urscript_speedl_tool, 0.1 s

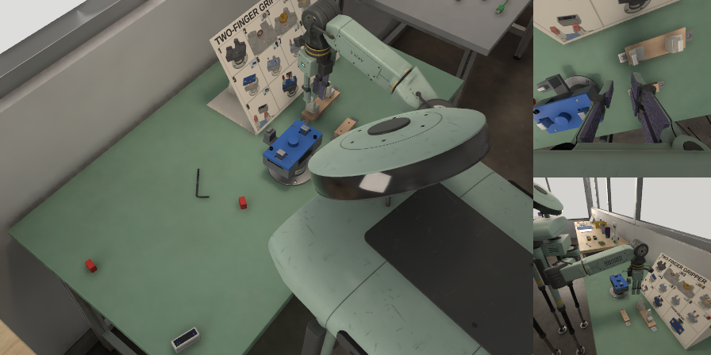R 126 1039 1055, 0 100 -1, 83 1 56, 28. Base. Camera 1173, 0 80 60, 100 0 0

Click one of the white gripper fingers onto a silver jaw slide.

speedl(in_tool([0.100, 0.097, 0.127, 0.03, -0.07, -1.04]), a=5)
rq_move(196)
set_base([0.000, 0.000, 0.00])
